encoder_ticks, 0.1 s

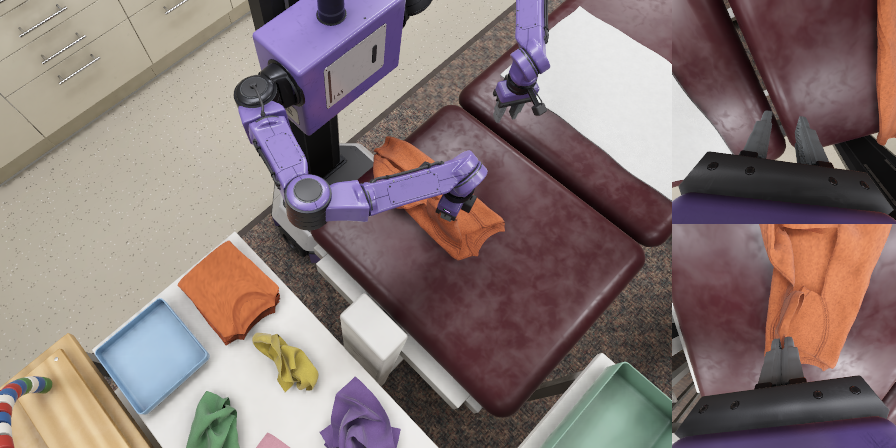R joints 95 24 82 90 -54 -102 80, 510 -46 877, 1 0 -100, -30 95 0, 5. L joints 124 70 53 123 68 96 -10, 419 282 882, 0 0 -100, -50 -87 0, 35. Torso joints 677. Base. Camera 730 -573 2024, -31 24 -92, 68 73 -4
3133,2322,2986,3077,1435,890,2957,5,3461,2849,2646,3450,2819,3140,1929,35,677,0,0,2048

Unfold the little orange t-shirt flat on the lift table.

3183,2400,2977,3122,1489,865,3010,6,3443,2801,2668,3454,2841,3119,1983,35,676,0,0,2048
